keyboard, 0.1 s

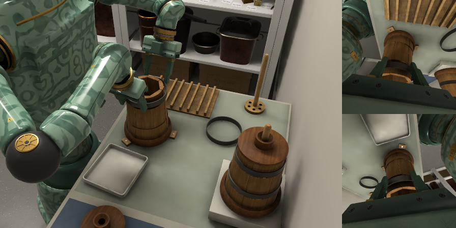R -112 631 706, 13 94 31, -89 -2 45, 61. L -49 633 836, -19 89 -42, 90 0 -43, 61. Base. Camera 796, 0 69 72, 100 0 0

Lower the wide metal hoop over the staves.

R> f12 x1 L> f12 x1
